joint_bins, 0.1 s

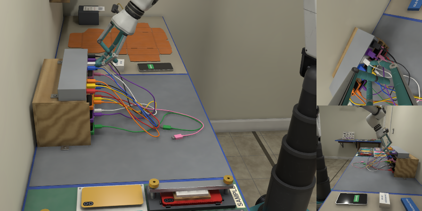R joints 98 69 -106 101 -121 63 64, 625 -411 1034, 53 -22 -82, -76 30 -58, 35, tips 0 53 154, 7 6 201, -8 6 201. Torso joints 459. Base. Camera 1068 763 1596, -44 -74 -50, -87 48 5

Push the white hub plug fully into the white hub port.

128 128 128 129 127 128 129 53 128 128 128 132 134 130 126 134 130 128 128 128 128
